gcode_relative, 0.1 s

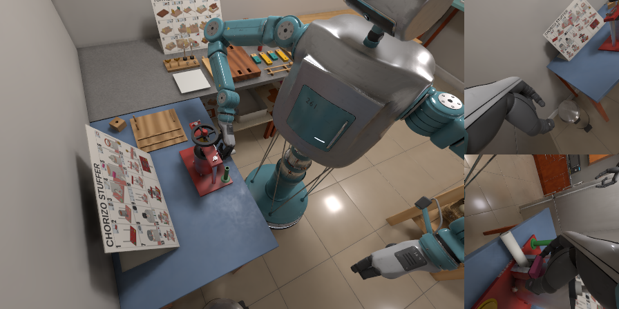R 376 -229 78, 48 -15 -87, 29 96 0, 34, tips 16 12 124, 16 79 126, 6 44 74. L 448 334 303, 1 1 -100, -90 43 0, 19, tips 15 -23 124, 16 -70 125, 6 -44 74. Base. Camera 754 120 840, -45 -33 -83, -70 71 10

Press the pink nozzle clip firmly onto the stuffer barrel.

T1 G91 G1 X-0.8 Y0.2 Z5.7 A0.0 B0.0 C0.0 S33.6
T1 M100 (index) 0.0 1.4 0.0
T2 G91 G1 X0.0 Y0.0 Z0.0 A0.0 B0.0 C0.0 S18.4
